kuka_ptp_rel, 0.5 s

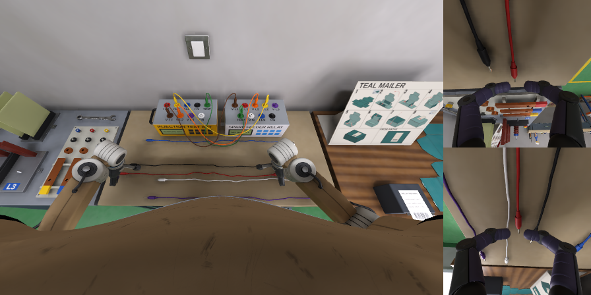R joints 2 17 -37 106 3 -107 31, 272 -253 33, 1 -29 -96, 100 3 0, 20, tips 0 -19 130, 0 18 130. L joints -8 26 -5 103 -15 -96 24, 273 459 33, 0 45 -89, -100 0 0, 21, tips 0 19 130, 0 -18 131. Torso joints 672. Base. Head 0 63. Camera 76 1 671, 45 0 -89, 0 -100 0

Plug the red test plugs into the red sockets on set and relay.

R: PTP_REL {A1 0.33, A2 0.04, A3 -2.16, A4 -6.08, A5 -0.85, A6 6.71, A7 0.24}
R: GRIP(20.1)
L: PTP_REL {A1 2.18, A2 1.64, A3 -5.23, A4 -6.81, A5 0.80, A6 5.39, A7 3.23}
L: GRIP(20.7)
